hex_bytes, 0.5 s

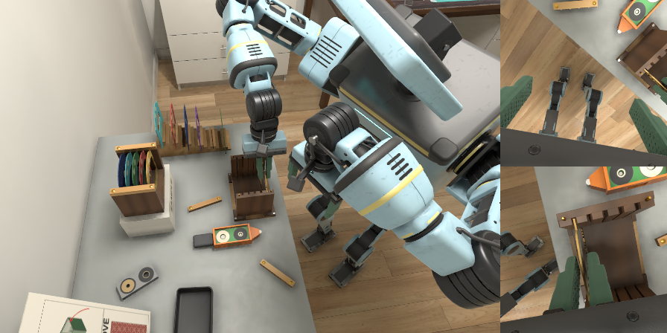R 49 730 511, 5 95 -30, -99 0 -15, 11. L 141 601 369, 0 100 0, -59 0 81, 110. Base. Camera 860, 1 81 59, 100 -1 0

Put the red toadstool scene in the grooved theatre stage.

82280F761800800800EAB800800800800800800000800800800
